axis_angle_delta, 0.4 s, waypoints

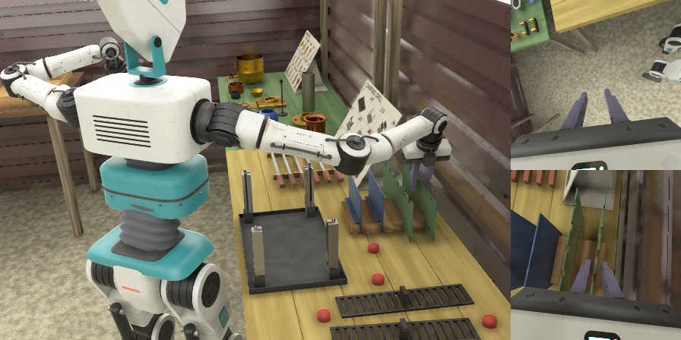R 489 -640 116, 31 14 -94, 47 -88 2, 26. L 405 340 275, 25 0 -97, -84 -49 -21, 42. Base. Camera -1100 -883 920, 81 41 -43, 42 -90 -6

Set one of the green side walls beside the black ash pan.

right position: 0.0 0.0 0.1; gripper: 0.0
left position: 0.0 0.0 0.0
base: 0.0 0.0 0.0
